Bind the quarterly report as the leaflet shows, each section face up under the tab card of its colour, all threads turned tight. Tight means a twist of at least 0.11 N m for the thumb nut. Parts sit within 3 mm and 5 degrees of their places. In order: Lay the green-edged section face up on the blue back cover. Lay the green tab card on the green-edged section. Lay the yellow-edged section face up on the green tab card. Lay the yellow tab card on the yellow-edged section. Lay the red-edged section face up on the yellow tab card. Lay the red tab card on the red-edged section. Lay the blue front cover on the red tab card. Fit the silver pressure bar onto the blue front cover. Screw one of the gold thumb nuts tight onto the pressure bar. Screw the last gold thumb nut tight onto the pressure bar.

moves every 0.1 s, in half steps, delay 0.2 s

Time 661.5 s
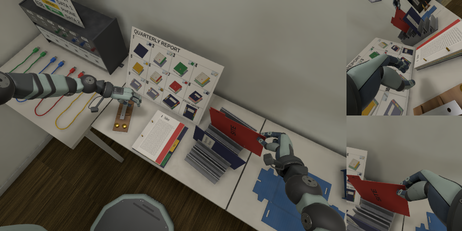C566 R565651296459578547568493573000t513533604i520542605m506542606r492534551e558592189 L452690349531595500405531499030t512482604i520439605m505439605r491466555e384602313

R490450505476498477500
R484442509480500478500r500501498
R480436514481500481500
R472426520484498486500
R466414524487498489500
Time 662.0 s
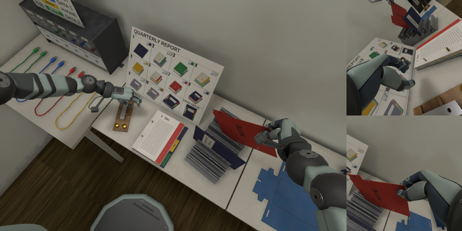C566 R563637298478594527565494575000t513533604i520542605m506542606r492534548e558581196 L452690349531595500405531499030t512482604i520439605m505439605r491466555e384602313

R461408527489500490500r500501499
R458406530491500490500e472446564
R458406530491500490500e465446564
R460408531491500490500
R464418526491500490500e450436553
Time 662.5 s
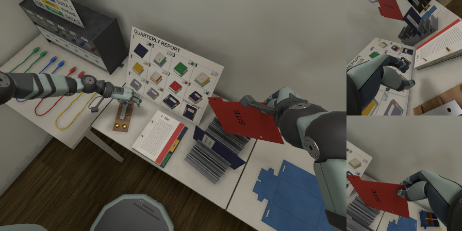C566 R554614305488598516564495577000t513533604i520542605m506542605r492535547e552567210 L452690349531595500405531499030t512482604i520439605m505439605r491466555e384602313

R473438518494500494500e456444538
R484460509497500495500e470462521
R494484500499500497500
hold
hold
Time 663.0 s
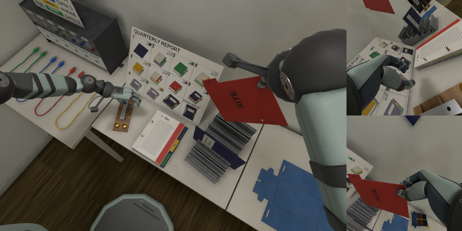C566 R547597311495599510564495577000t513533604i520542605m506542605r492536547e542551221 L451690349531595500405531499030t512482604i520439605m505439605r491466555e384602313

R501500498
hold
hold
hold
hold
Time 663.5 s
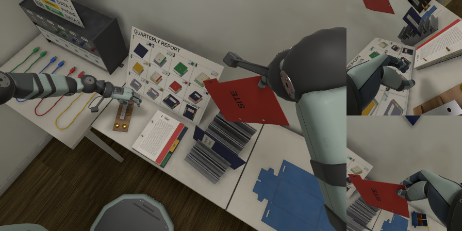C566 R547597311495599510564496577000t513533604i520542605m506542605r492536547e541551221 L452690349531595500405531499030t512482604i520439605m505439605r491466555e384602313

R502500494
hold
hold
hold
R489506496497508508500e490496509
